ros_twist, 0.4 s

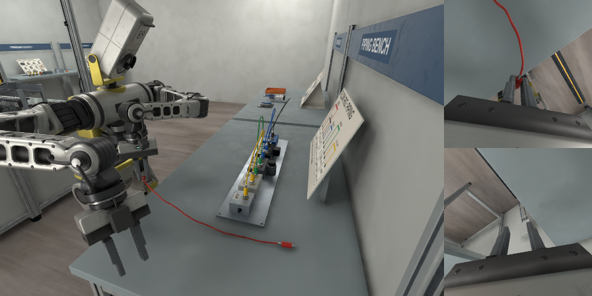R 517 -426 124, 32 -11 -94, 32 95 0, 36. L 295 -158 106, 6 -6 -100, -71 -71 0, 12. Base. Camera 810 -628 497, -40 82 -42, 90 43 -2

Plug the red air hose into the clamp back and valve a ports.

right_twist: {linear: {x: 0.000, y: 0.000, z: 0.000}, angular: {x: 0.00, y: 0.00, z: 0.00}}
right_gripper: {position: 0.036}
left_twist: {linear: {x: 0.000, y: 0.000, z: 0.000}, angular: {x: 0.00, y: 0.00, z: 0.00}}
left_gripper: {position: 0.000}
cmd_vel: {linear: {x: 0.003, y: 0.000}, angular: {z: 0.024}}
